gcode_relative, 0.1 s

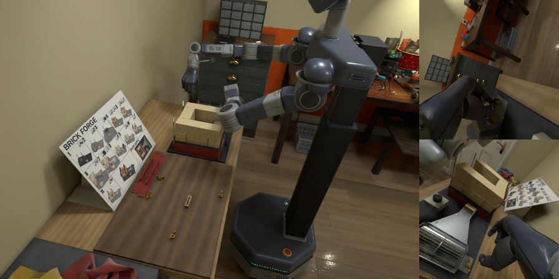R 592 -190 130, -6 0 -100, 0 100 0, 29, tips 15 17 124, 15 77 126, 6 44 74, -10 41 66, -21 39 60. L 369 -229 43, 31 -24 -92, 52 85 -5, 0, tips 15 -40 125, 16 -53 125, 6 -44 66, -10 -42 59, -22 -41 53. Base. Camera 282 1131 832, 12 -80 -59, -98 -20 8

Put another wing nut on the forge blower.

T1 G91 G1 X0.0 Y0.0 Z0.0 A0.0 B0.0 C0.0 S28.2
T2 G91 G1 X0.1 Y-0.4 Z-1.4
